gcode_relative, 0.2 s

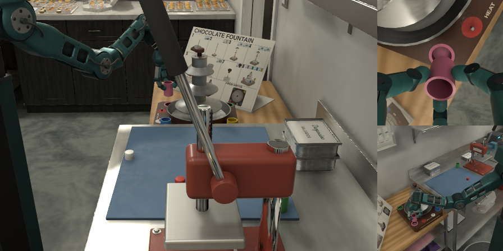R 233 575 915, 3 11 -99, -97 -23 -6, 30, tips 0 -22 152, 21 12 152, -20 12 152. Base. Camera 903 -786 1458, -36 83 -43, 92 40 0

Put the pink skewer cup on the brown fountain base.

G91 G1 X0.3 Y2.9 Z-18.1 A0.0 B0.0 C0.0 S15.2
